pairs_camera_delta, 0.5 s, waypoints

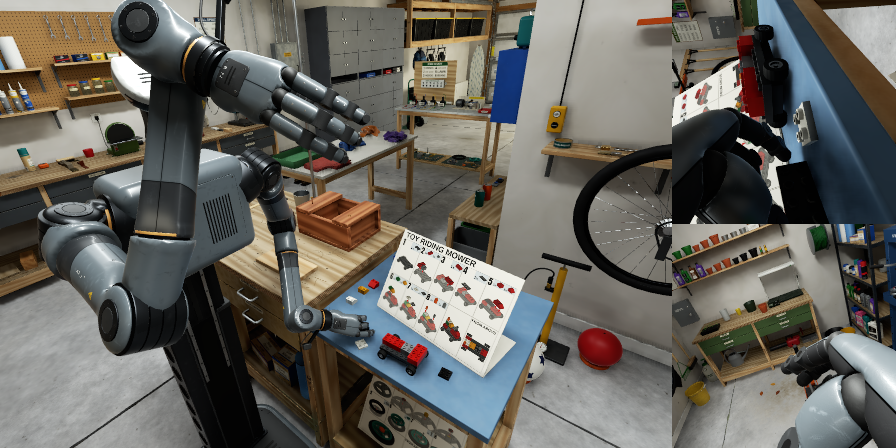R -6 -129 422, 78 30 55, 42 40 -81, 96, tips 17 -13 122, 29 106 123, 6 107 125, -18 107 121. L 80 339 1159, 49 14 86, -86 -9 50, 51, tips 17 0 124, 28 -92 126, 6 -44 74, -13 -40 66. Base. Camera 1687, -7 -89 -46

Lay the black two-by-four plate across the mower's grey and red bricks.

R: position x=+0 y=+0 z=+0 thumb thumb_x=+0 thumb_y=+0 thumb_z=+0 index index_x=+0 index_y=+0 index_z=+0 middle middle_x=+0 middle_y=+0 middle_z=+0 ring ring_x=+0 ring_y=+0 ring_z=+0 | L: position x=+0 y=+1 z=+0 rotation rx=+0.0 ry=+0.0 rz=+0.1 grip=-5 thumb thumb_x=+0 thumb_y=-4 thumb_z=-1 index index_x=+0 index_y=+3 index_z=+0 middle middle_x=+0 middle_y=+0 middle_z=+1 ring ring_x=+0 ring_y=-1 ring_z=+1 | base forward=+0 left=+0 turn_left=+0.0
